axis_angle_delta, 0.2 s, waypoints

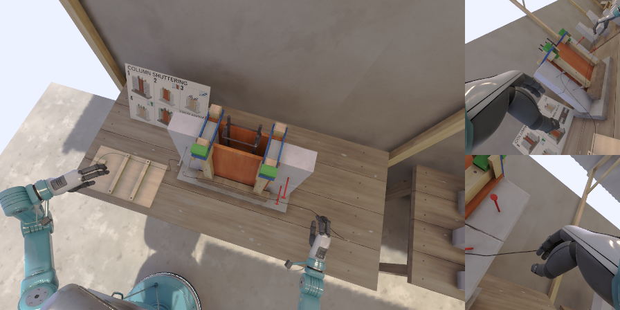R 656 -555 240, 86 12 -49, 51 -20 84, 20, tips 15 28 125, 21 64 125, 4 64 125. L 556 236 363, 50 -28 -82, -57 61 -56, 66, tips 15 -6 125, 21 -87 126, 4 -87 126. Base. Camera 460 -260 1203, 35 8 -93, 29 -96 2

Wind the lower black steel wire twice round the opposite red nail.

right position: 0.1 -0.3 0.3; rotation: 0.98 -0.14 -0.10 2.0; gripper: 2.4; thumb: 0.0 0.0 0.0; index: -0.1 0.8 0.1; middle: 0.0 0.0 0.0
left position: 0.0 0.0 0.0; gripper: 6.6; thumb: 0.0 0.1 0.0; index: 0.0 0.0 0.0; middle: 0.0 0.0 0.0
base: 0.0 0.0 0.0
